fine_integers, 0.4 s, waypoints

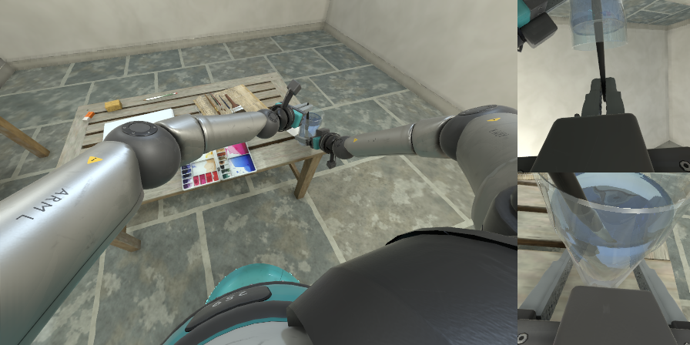R 533 -380 43, 83 0 -55, -1 -100 0, 70. L 509 -332 206, 48 -82 -30, 86 51 0, 5. Camera 78 -23 567, 54 -18 -82, -32 -95 0
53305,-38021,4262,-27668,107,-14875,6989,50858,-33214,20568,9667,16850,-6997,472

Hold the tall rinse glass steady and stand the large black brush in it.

53365,-38037,4275,-27667,106,-14898,5600,51068,-33411,19314,9660,16884,-6983,3572
